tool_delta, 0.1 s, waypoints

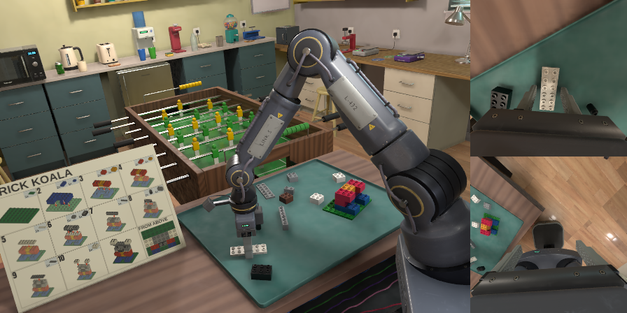R 642 262 868, 0 100 0, 96 0 -28, 110. L -28 624 797, 0 100 -1, -2 1 100, 48. Base. Camera 642, -4 41 91, 100 10 0

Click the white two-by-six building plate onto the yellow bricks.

R500501500500500500500 L500500500500500500460 B500500500
